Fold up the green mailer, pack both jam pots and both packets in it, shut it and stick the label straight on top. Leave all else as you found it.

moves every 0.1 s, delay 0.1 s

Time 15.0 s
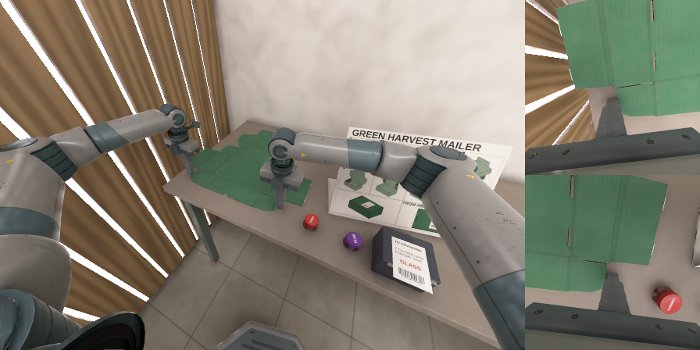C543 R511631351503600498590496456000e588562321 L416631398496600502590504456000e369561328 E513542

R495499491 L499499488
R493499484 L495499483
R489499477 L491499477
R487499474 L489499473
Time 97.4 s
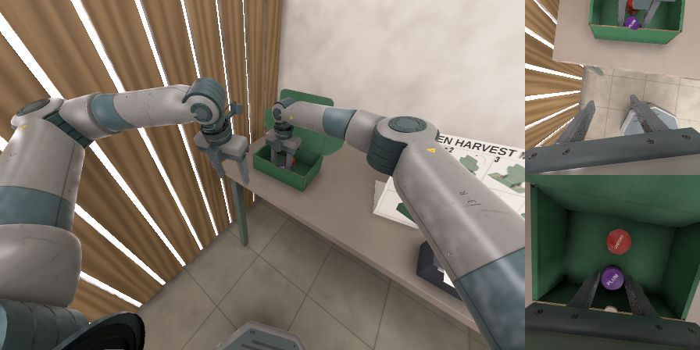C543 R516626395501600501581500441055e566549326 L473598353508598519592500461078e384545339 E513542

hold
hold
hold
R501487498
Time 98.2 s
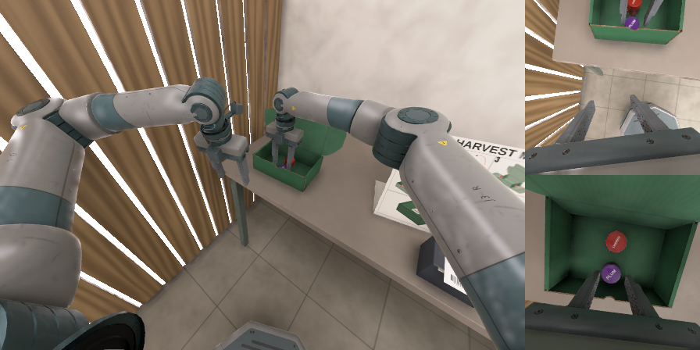C543 R517612394501600502580500440055e569541325 L473598353508598519592500461078e384544338 E513542

R528448459502520502503
R538466446503527503500e573467475
R543482438504531503505
R546493435503532503500
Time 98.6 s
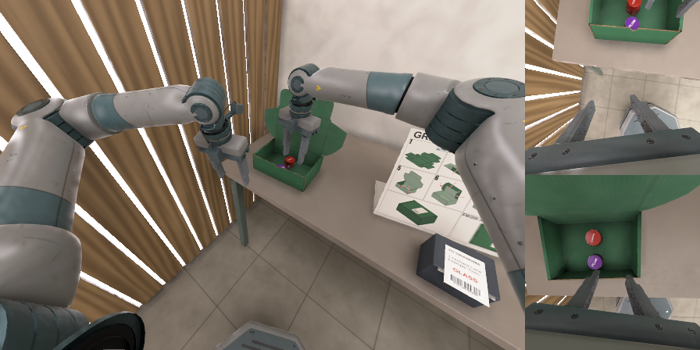C543 R528599378500600506561505421063e592528317 L473598353508598519592500461078e384545339 E513542

R546497433503532503505
R546499433502531503500
R546500432502531503505
R547499433503532503500
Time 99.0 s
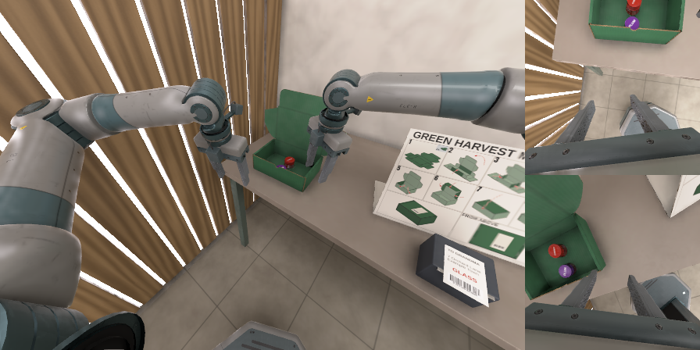C543 R544598355500599511527511404073e616523303 L473598353508598519592500461078e384545339 E513542

R547499433503532503505e554493450
R547499433503532503500e550494447
R546500434502531503505e547497445
R542500439502528502500
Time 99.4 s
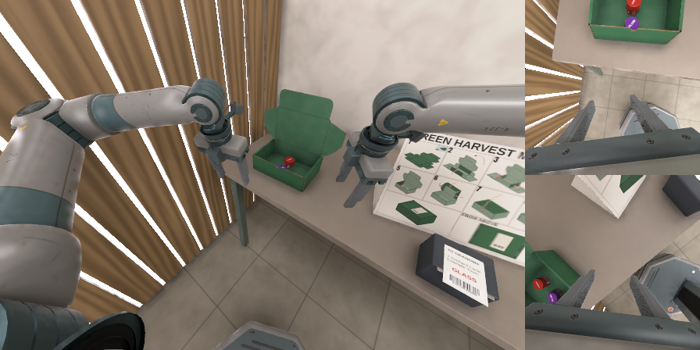C543 R560597333501599516489516402083e634521284 L473598354508598519592500461078e384545339 E513542

R537500447501525502507
R528500459501519501500
R520500471500514501500
R511500483500508500500
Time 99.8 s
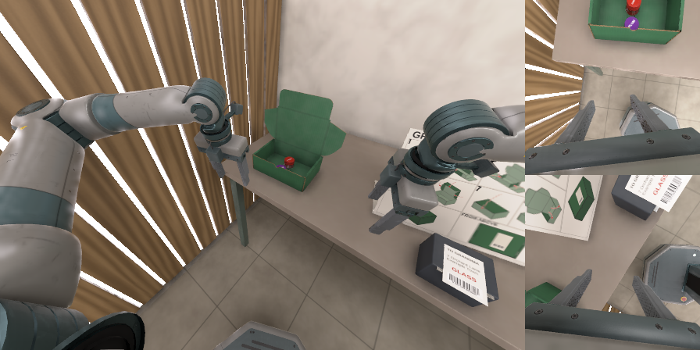C542 R571597317503598518465518408090e645522269 L473598354508598519592500461078e384545339 E513542

hold
hold
hold
hold
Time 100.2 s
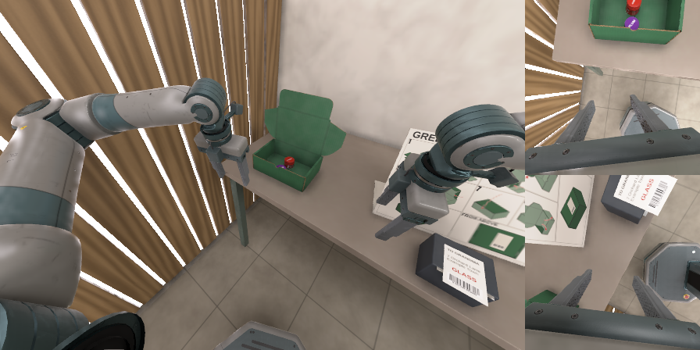C542 R572597315504598517461517409090e646522268 L473598354508598519592500461078e384545339 E513542

hold
hold
R499499499
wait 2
B500499500
B499495500
B498488500
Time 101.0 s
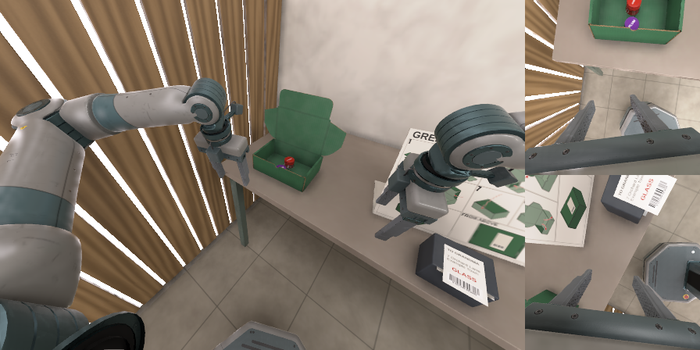C543 R572597315504598517462517409090e646522268 L473598354508598519592500461078e384545339 E513542

B497481501
B496476501
R502500499 B495470501
B495464501
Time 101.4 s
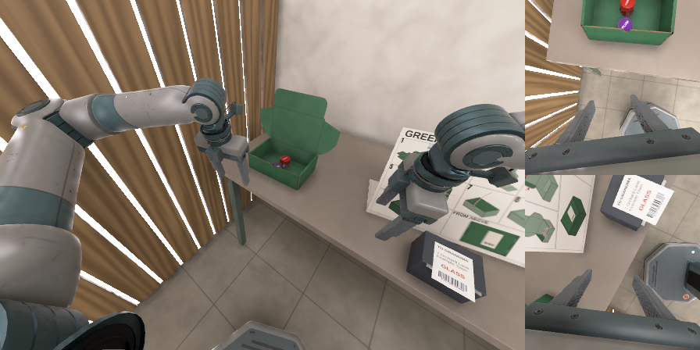C543 R572597315504598517462517409090e647522267 L473598354508598519592500461078e386545338 E513542

B494459501
B493455501
B492450501
B491445502
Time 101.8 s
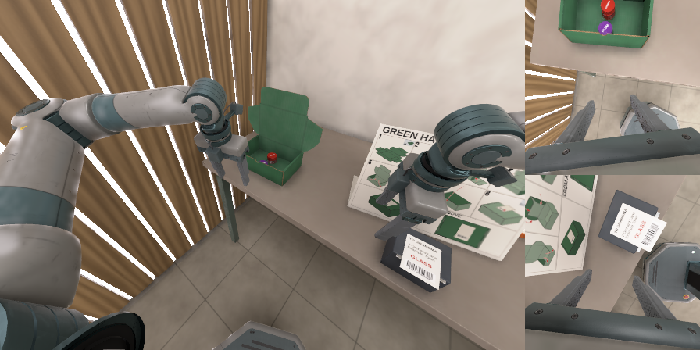C543 R572597316504598517462517409090e648522267 L473598354508598519592500461078e387545338 E513542

B491441502
B491438502
B490435501
B489433502
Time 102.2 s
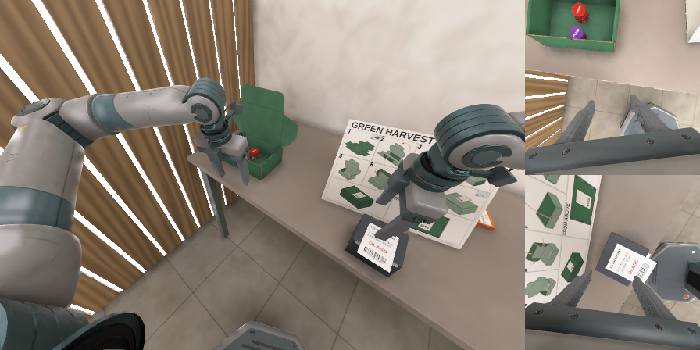C542 R572597316504598517462517409090e649522267 L473598354508598519592500461078e387545337 E513542

B489430502
B489429502
B489428502
B489427502
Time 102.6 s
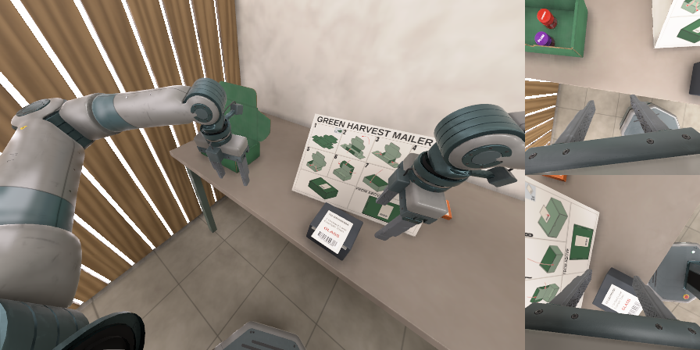C542 R572597316504598517462517409090e649522267 L473598354508598519592500461078e387545337 E513542

B489427502
B489428502
B489429502
B489431502
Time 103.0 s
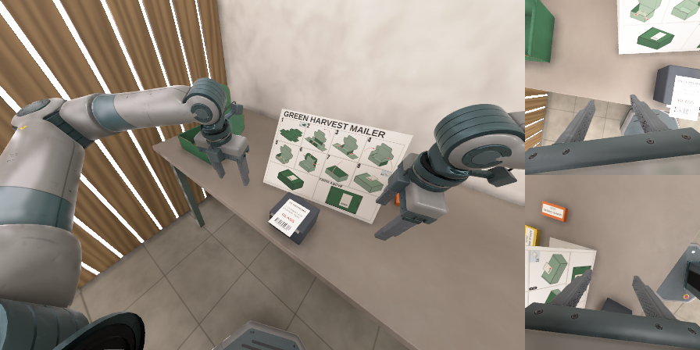C542 R572598316504598517462517409090e649522267 L473598354508598519592500461078e387545337 E513542

B489433502
B490435502
B491438501
B491442501
